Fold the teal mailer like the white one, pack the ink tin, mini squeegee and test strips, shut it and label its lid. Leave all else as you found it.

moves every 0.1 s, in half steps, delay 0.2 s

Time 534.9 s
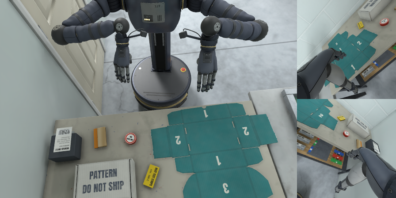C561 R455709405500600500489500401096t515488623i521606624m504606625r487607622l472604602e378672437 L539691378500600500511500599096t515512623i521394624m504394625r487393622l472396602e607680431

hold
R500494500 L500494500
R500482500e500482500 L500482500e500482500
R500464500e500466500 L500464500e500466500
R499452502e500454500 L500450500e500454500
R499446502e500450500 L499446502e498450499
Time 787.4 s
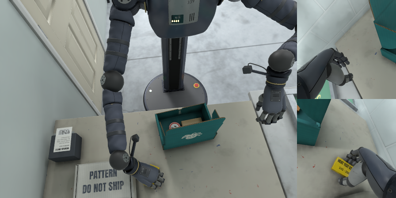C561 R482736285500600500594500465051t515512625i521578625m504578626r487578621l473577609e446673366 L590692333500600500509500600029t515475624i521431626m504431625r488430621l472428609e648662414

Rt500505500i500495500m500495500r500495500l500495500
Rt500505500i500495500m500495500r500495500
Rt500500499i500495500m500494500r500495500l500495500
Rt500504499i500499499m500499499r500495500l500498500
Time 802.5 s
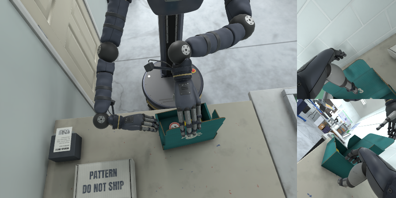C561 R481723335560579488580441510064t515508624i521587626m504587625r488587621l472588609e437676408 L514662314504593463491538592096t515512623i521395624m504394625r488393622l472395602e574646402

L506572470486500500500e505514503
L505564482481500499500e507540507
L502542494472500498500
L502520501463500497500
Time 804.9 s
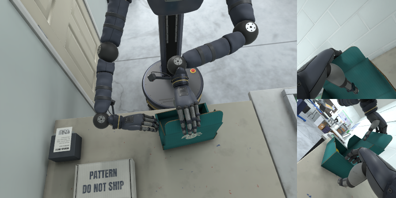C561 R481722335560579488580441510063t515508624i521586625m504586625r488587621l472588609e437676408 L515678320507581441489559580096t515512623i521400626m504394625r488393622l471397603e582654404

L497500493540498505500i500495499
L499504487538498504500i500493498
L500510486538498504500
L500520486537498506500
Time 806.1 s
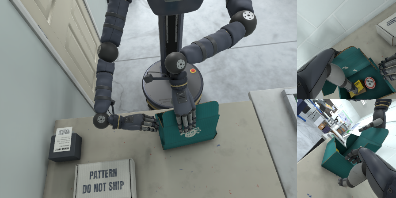C561 R481722335560579488580441510063t515508624i521586625m504586625r488587621l472588609e437676408 L511686334501600496480504598096t515512623i521396625m504394625r488393622l472396602e576643401

Ri500493500 L485532565498500499500
L487542559497500498500e511522505
L487554551494500498500i501499500e505526506
L491550538494500498500
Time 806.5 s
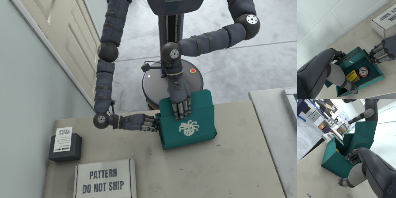C561 R481722335560579488580441510063t515508624i521586625m504586625r488587621l472588609e437676408 L509691346501600494479506598096t515512623i521394624m504393625r488393622l472396602e579646402

Ri500493501 L495530518
hold
Li500501500
Lm500502501
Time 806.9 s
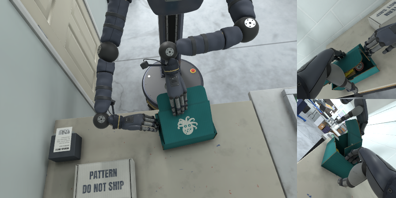C561 R481722335560579488580441510063t515508624i521586625m504586625r488587621l472588609e437676408 L507698353502600490479510597096t515512623i522393624m504393625r488393622l472396602e580651403

Ri501492500 L501498491509500501500t500495501r500505500l500503502
L502486482522500503500m500501500
L505476479533500505500t500493501m500501500r500504500l500503502
L504472483536502508500t500494501i499508502m500502500r500505500l500504502
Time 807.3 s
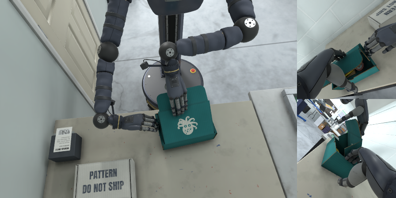C561 R481722335560579488580441510063t515508624i521586626m504586625r488587621l472588609e437676408 L507697353501600495479506598096t515510624i522394624m504393625r488396622l472397603e579651403

L502474489529502508500t500492502i499510503m500503501
L501482488509500504500t500493501i500510502m500504500r500505500l500503502
L503492485491500499500t500495501i500507501m500503500
L502502482475500495500
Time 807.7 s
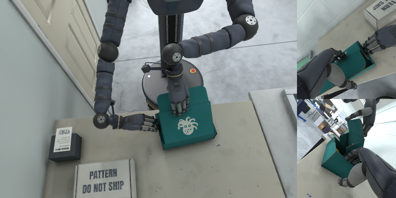C561 R481722335560579488580441510063t515508624i521586625m504586625r488587621l472588609e437676408 L508691350497599515480484597087t515500626i521401626m504396626r488402622l472402606e577647402

L503510485467500492500t500498500i500503500m500501500r500502500l500501500e512500501
L501522496464500492500m500501500e509506501
L499526504466500493500i500502500m500501500
Ri500492500 L497530508466500493500t500499499i500503500m500502500r500502500l499498499
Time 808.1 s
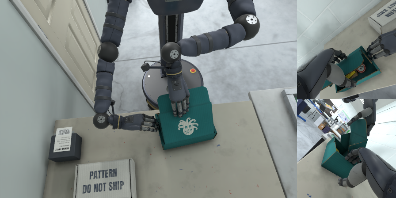C561 R481722335560579488580441510063t515508624i521586625m504586625r488587621l472588609e437676408 L508693347502600494480507598080t515497626i521405626m504398625r488404622l473407608e579647402

L497532508466500493500l499498499
L497536508466500493500t500507499i500498500m500505500r500498500l499495498
L499538502466500493500i500497500
L501542491467500492500e485522504
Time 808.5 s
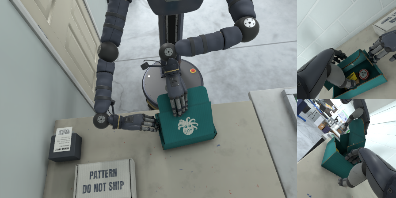C561 R481722335560579488580441510063t515508624i521586625m504586625r488587621l472588609e437676408 L508697348506596471481529594078t515496625i521406625m504400625r488406622l473408608e580650403

L502542479475500495500
L505540472491500499500
L507538466504500501500
L509538462513500502500i500502500
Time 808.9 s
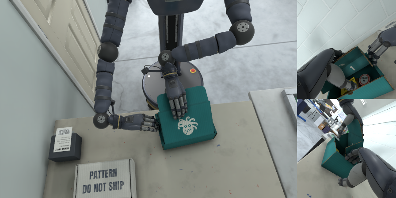C561 R481722335560579488580441510063t515508624i521586625m504586625r488587621l472588609e437676408 L508705345509587452483549585086t515503625i521402625m504402625r488403621l472404606e577656404

L511544459519498504500m500502501l501500500
Ri502494500 L512550457523498506500t500495501i500506502m500504501l500501500
Rm501497500 L513554460521496505500t500489501i500510502m500507501
Ri502495500 L513550467511496502500t500483502i499513503m500509501l500499500e488514504
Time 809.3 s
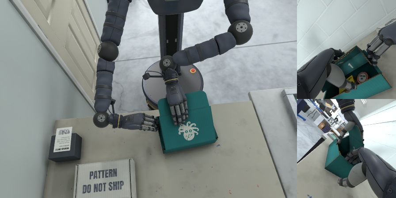C561 R481722335560579488580441510062t515508624i520584625m503585625r488587621l472588609e437676408 L509709340508590457484544588091t515503625i521398624m504397625r488399621l472404607e577658405

Rm501497500 L510542475503496499500t500483501i499514502m499509501r500504501l500502501e488510504
Ri502495500m501497500 L507524483502496501500t500493500i499506501m500503500
Lt500503500i500501500m500499500
Ri502494500 L505508489t500509500i500498500r499500500
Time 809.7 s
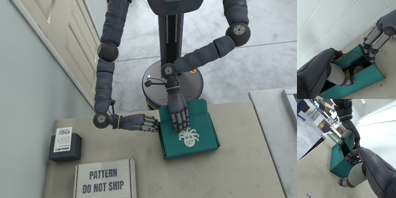C561 R481722335560579488580441509063t515508624i520586625m503586625r488587621l472588609e437676408 L510716337508590457484544589064t515487626i521409627m504406626r488404622l472405607e575659405

Lt500509500i500497500m500497500l501500500
Rm502496500 L505502496499496502500t501507499i500496499
L506492509484500499500t500503499i500498499
L508480517473502496500t500497500i500501500m500501500
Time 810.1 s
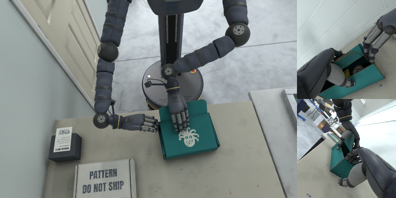C561 R481722335560579488580441509064t515508624i521586625m504587625r488587621l472588609e437676408 L510716338508590456484544588077t515497626i521406626m504404626r487404622l472406607e575660405

L506468519469502496500t500505499i500498500m500500499r500498500l500496498
Ri501493501m501495500 L504458515472502498500t500507499e508488496
L502452508478502497500t500506499i500498499m500499500l500497499
L501462503487500498500
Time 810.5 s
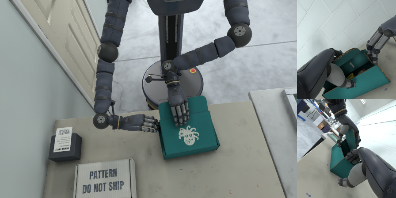C561 R481723335560579488580441509064t515508624i522586625m504587625r488587621l472588609e437676408 L511709341510578439487562577082t515501625i521404626m504404625r487403622l472403606e577659405

Rm500495500
hold
Rm500494499
R501502498500500500500
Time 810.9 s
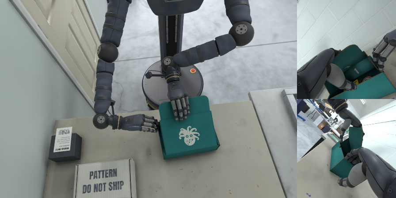C561 R481723335560579488580441509064t515508624i521587626m504587626r488587621l472588609e437676408 L511703341511574434488567573085t515503624i521403625m504403625r487403622l472403606e578657405

Ri501493500
Rm500498500
Ri500495500m500503501
Ri499496500m500504501
R499510502m500504500 L500488500498500499500
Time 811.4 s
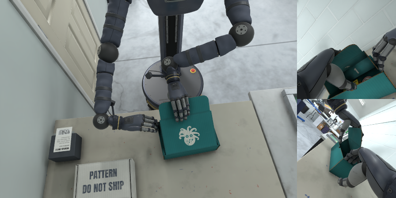C561 R481722334561578488579440510060t515508624i522584626m504582625r488587621l472588609e437676408 L511704341511575434488567574085t515503624i521403625m504403625r487403622l472403606e578658405

R499520504i499497500 L500468500494500498500
R498524506 L499450497491500499500
L501446496493500500500e506472492
Ri501494500 L501450491496500499500e506470492
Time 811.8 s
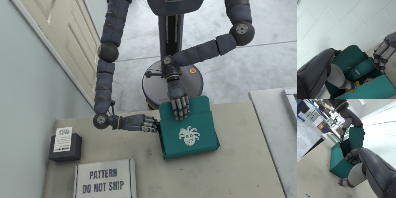C561 R481723335561578488579440510064t515508624i520587625m504587625r488587621l472588609e437676408 L511699341511573432488569572085t515503624i521403625m504403625r487403622l472403606e579655404

Rm500498500 L502452482e507468493
Ri502493500m500497500 L504454476497500501500
L505454475497500501500
Ri502492501m500496501 L505464479498500499500
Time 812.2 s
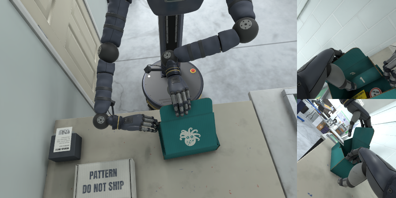C561 R481723335562578488579439510065t515508624i520588625m504588625r488587621l472588609e437676408 L511689340511570430489571570085t515503624i521403625m504403625r487403622l472403606e580650403

L502480487
Rm501496501
Ri502492500m501496500
Ri502491500m501495500
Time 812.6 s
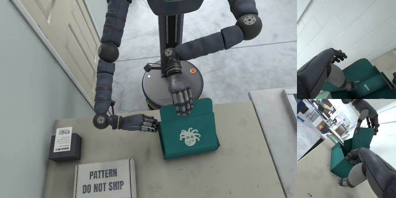C561 R481723335562577488578439510065t515508624i520587625m504588626r488587621l472588609e437676408 L512681336512570429489572569085t515503624i521403625m504403625r487403622l472403606e581646402

R501512503i502491500 L500504500t500492500i500509500m500507500r500506500l500506503
R498502503501500503500m500495500 L498508506497500501500t500488500i500513500m500512500r500511500l500510503
R495492504498500499500i502492500 L497510512496500499500t500488500i500513500m500512500r500511500l500510503
R493482503498500496500 L494510515494500498500t500488500i500513500m500512500r500511500l500511501
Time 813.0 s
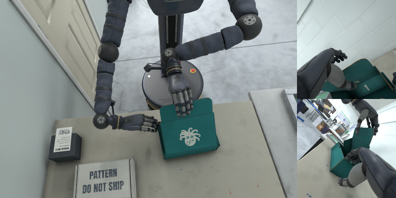C561 R481722335562577487578439510062t515508624i521585625m504585626r488587621l472588609e437677408 L512682336511569429489572568071t515497624i521411625m504409625r487408622l472408608e581647402

R493478500499502497500m500502500 L495508514t500489500i500512500m500512500r500511500l500513500
Ri499505500m500503500 Lt500490500i500510500m500512500r500512500l500511500
R500496500500500500500i498507500m500503500 Lt500492500i500505500m500505500r500506499l500504500
Lt500498500i500503500m500504500r500506499l500502500
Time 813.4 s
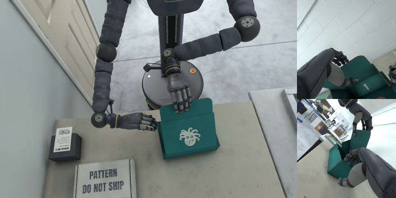C561 R480719335564576487577437509059t515508624i523580625m504584626r488587621l472588609e434678410 L511683339512567427489574566042t515483624i521426625m504425625r487423622l472424609e580649402

Ri499503500 L500500500t500497500i500501500
Lt500496499i500503499m500503499
Lt500498500i500500501m500501500l500501500
L498498503i500499500
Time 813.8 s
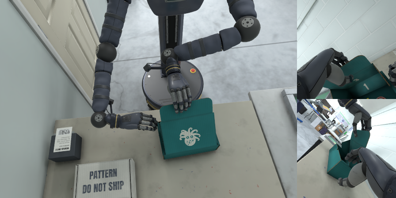C561 R480719335564576487577437510063t515508624i521586625m504586625r488587621l472588609e434678410 L511684339512567427489574566034t515478624i521430625m504429625r487428621l472426609e580649402

hold
hold
hold
L501500503
L500500507 B502500500
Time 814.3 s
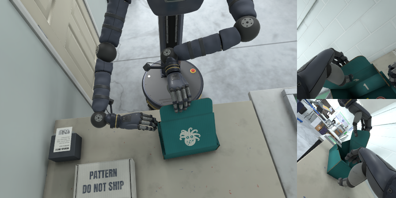C561 R480719335564576487577437510063t515508624i521586625m504586625r488587621l472588609e434678410 L511683339512567427489574566034t515478624i521429625m504429625r487429621l472426609e580649402

L499500512e498496499 B505500500
L499500516e498496499 B509500500
L499502519e500500500 B511500500
L499502523e497504501 B513500500
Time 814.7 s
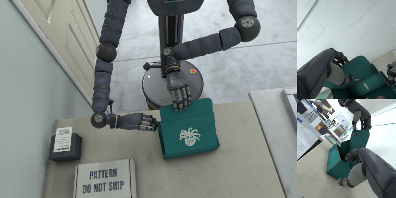C561 R480719333564576487577437510063t515508624i521586625m504586625r488587621l472588609e434678408 L511683340512567427489574566034t515478624i521429625m504429625r487429621l472426609e580648400

L499502526e500500500 B514500500
L497500529 B515500500
L498500528 B514500500
L497500525 B512500500
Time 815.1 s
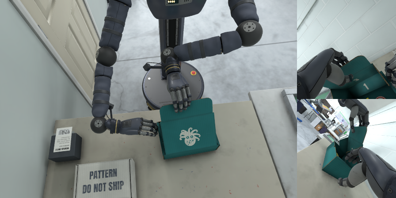C561 R480719328564576487577437510063t515508624i521586625m504586625r488587621l472588609e435678404 L511683339512567427489574566034t515478624i521429625m504429625r487429621l472426609e580648396

L499500519 B510500500
L499498516 B508500500
L500498510
L499500504
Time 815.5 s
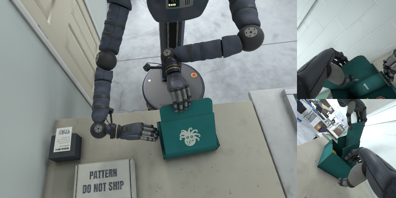C561 R481719323564576487577437510063t515508624i521586625m504586625r488587621l472588609e435678398 L511683339512567427489574566034t515478624i521429625m504429625r487429621l472426609e581649390

hold
hold
hold
hold
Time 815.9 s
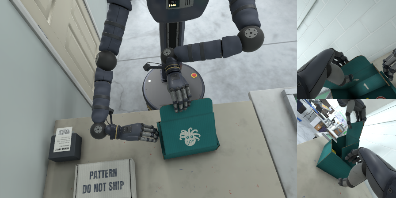C561 R481719323564576487577437510063t515508624i521586625m504586625r488587621l472588609e435678398 L511683339512567427489574566034t515478624i521429625m504429625r487429621l472426609e580649390

R502506501501500503500 Lt500497500i500502500m500504500r500503500l500503500
R502510504502502504500 L500498500498500499500t500495500i500504500m500505500r500504500l500505500
R503514507502502504500 L501498498t500495500m500505500r500504500l500505500
R503516507501502506500 L499500497497500501500t500495500i500504500m500505500r500504500l500505500
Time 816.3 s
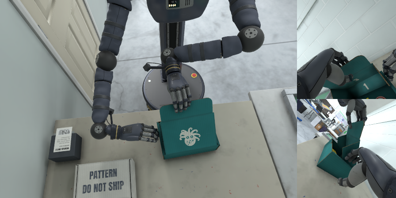C561 R481720323562577487578438509063t515508624i521586625m504586625r488587621l472588609e435678398 L511683339512567427489574566029t515475624i521430625m504432625r487431621l472429609e580649390

R502514504501502506500 L499500497497500501500t500496500i500504500m500505500r500504500l500505500
R502514504502502504500 L499500497497500501500t500496500i500504500m500505500r500504500l500506500
R504516505502502504500 Lt500496500i500504500m500505500r500504500l501506500
R504518505501502506500 L501500498498500499500t500496500i500504500m500505500r500504500l501506500
